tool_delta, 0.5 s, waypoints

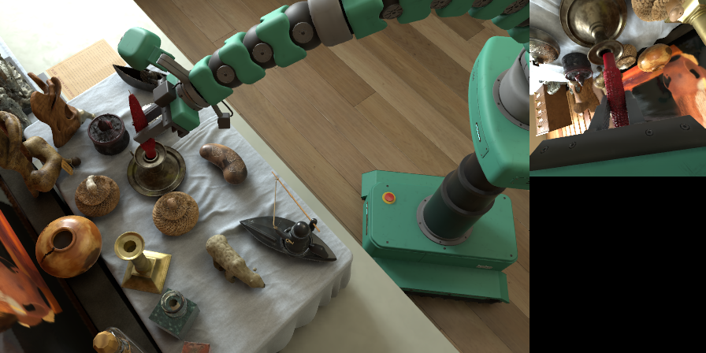R -223 794 503, -79 56 -23, 20 -12 -97, 26. Camera 956, 1 89 45, 100 -1 0

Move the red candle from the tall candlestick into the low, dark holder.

R506495508500500499490
